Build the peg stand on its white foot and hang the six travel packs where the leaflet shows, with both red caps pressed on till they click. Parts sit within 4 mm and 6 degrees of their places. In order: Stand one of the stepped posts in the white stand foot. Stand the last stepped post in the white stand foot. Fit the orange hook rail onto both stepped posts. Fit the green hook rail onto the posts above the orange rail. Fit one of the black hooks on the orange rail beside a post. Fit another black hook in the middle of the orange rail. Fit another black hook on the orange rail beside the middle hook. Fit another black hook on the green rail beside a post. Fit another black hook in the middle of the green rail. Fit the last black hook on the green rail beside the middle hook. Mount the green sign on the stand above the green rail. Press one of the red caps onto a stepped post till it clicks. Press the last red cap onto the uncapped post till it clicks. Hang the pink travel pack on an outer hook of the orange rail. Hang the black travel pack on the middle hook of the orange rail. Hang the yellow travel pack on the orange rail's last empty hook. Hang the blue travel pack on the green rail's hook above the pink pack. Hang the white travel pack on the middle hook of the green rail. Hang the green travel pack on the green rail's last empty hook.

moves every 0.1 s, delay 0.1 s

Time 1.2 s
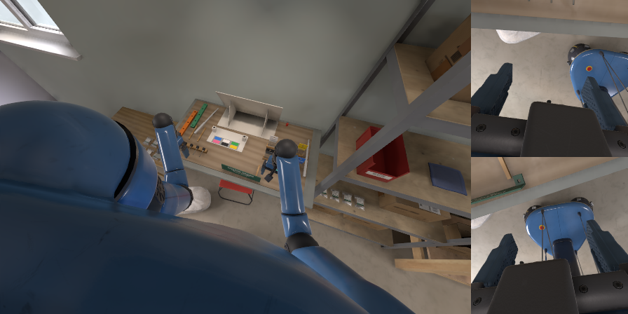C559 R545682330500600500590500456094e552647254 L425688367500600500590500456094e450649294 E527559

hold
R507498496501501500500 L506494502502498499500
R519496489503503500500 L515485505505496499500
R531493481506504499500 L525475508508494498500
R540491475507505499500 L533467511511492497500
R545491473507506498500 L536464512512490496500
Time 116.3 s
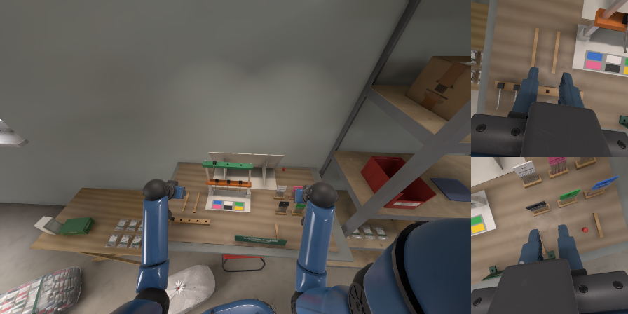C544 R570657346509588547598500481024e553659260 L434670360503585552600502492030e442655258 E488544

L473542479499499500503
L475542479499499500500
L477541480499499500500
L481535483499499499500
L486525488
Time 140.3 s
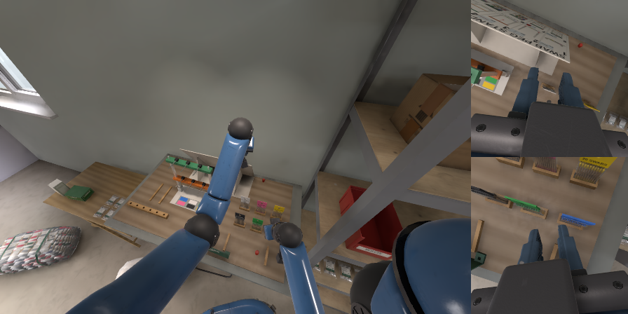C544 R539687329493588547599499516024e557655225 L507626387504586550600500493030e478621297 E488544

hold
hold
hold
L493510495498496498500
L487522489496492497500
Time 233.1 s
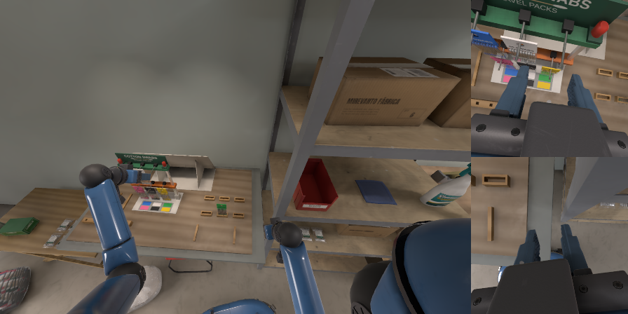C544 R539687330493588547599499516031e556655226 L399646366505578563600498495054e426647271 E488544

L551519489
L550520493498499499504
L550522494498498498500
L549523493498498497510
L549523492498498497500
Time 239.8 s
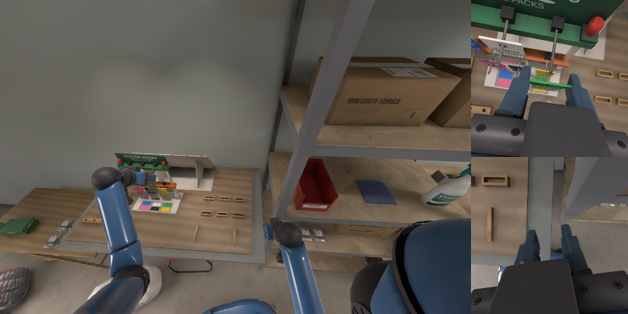C544 R539687330493588547599499516031e556655225 L401650370505577564600500492049e427647271 E488544

hold
hold
L501501506
L501501511
L501502513
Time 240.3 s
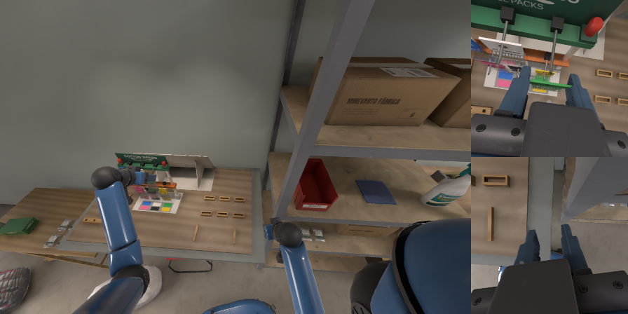C544 R539687330493588547599499516031e556655225 L401650371505577564600500492049e427647272 E488544

L501503513
L501503513
L501502513
L501503511
L501503509
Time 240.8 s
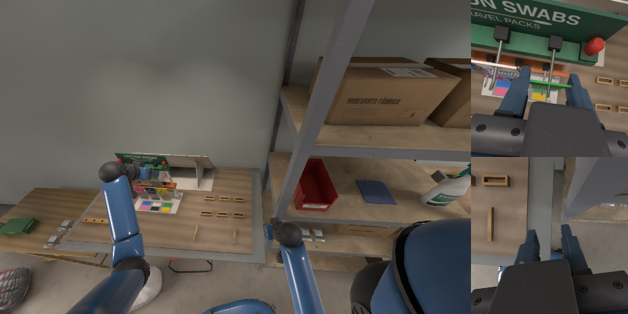C544 R539687330493588547599499516031e556655225 L401652378506577564600500492049e426644276 E488544

L500501505
hold
hold
hold
L500500500500500500510
L500500500500500500505
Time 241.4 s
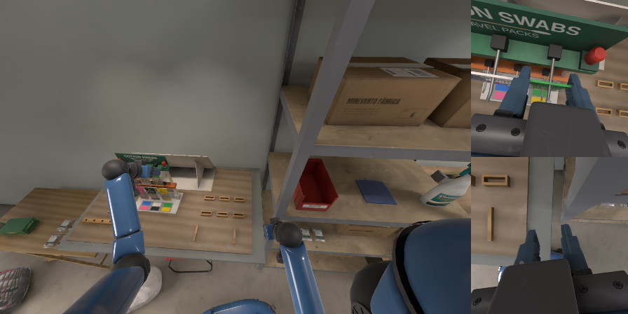C544 R539687330493588547599499516031e556655225 L401653381505577564600500492049e426643277 E488544

hold
hold
hold
hold
hold
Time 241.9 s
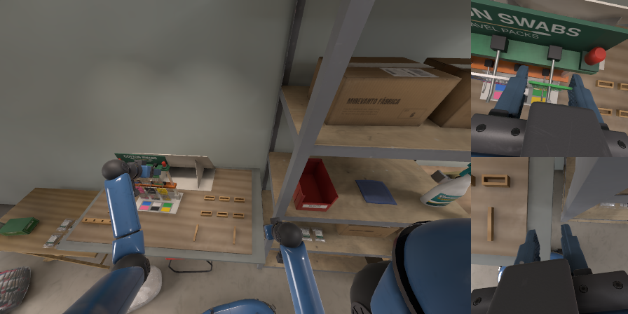C544 R539687330493588547599499516031e556655225 L401653381505577564600500492054e426643277 E488544

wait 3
R500500500500500500516 L500491493
R500500500500500500531 L499482486500500500503
L498476480
R500499499500500500540 L498473477500500500518
R500499499500500500531 L498469474
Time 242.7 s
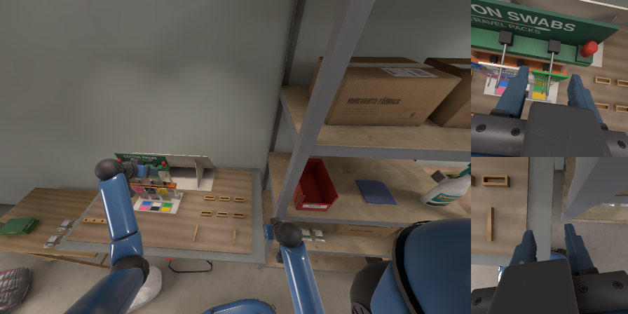C544 R539687330493588547599499516047e556655225 L401646375505577564600500492054e426644276 E488544

R500500500500500500533 L498467473500500500521
L498467473
L498469474500500500508
L498474479
L498481485
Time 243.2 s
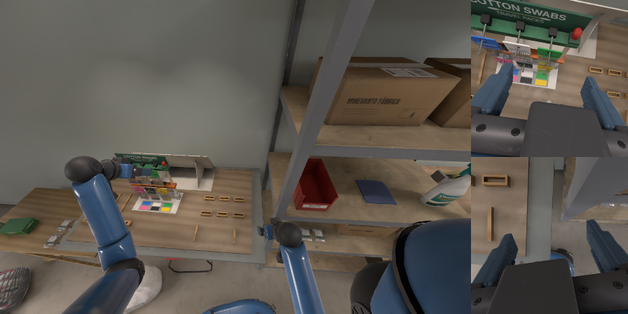C544 R539687330493588547599499516094e556655225 L400629361505576565600500492094e422643275 E488544

L499490492
hold
hold
hold
hold
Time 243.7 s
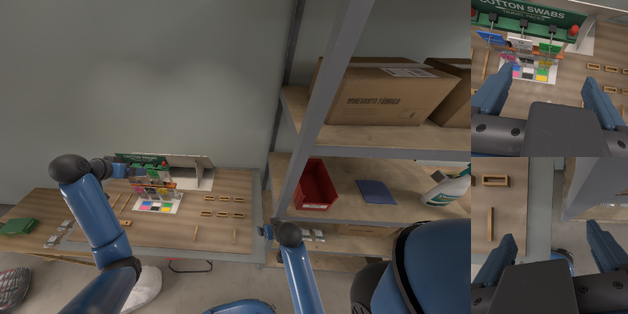C544 R539687330493588547599499516094e556655225 L399624357505576564600500492094e421642276 E488544

hold
hold
hold
hold
hold
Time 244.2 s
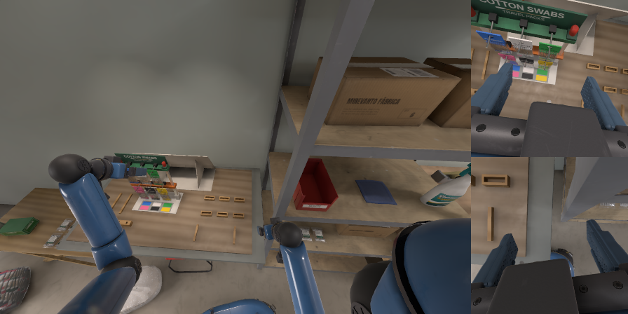C544 R539687330493588547599499516094e556655225 L399624357505576564600500492094e421642276 E488544

hold
hold
hold
hold
hold
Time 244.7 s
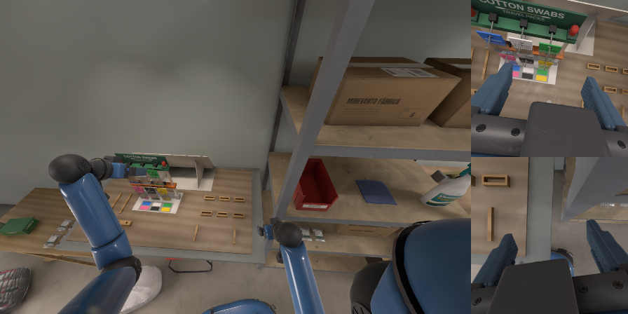C544 R539687330493588547599499516094e556655225 L399624357505576564600500492094e421642276 E488544

done
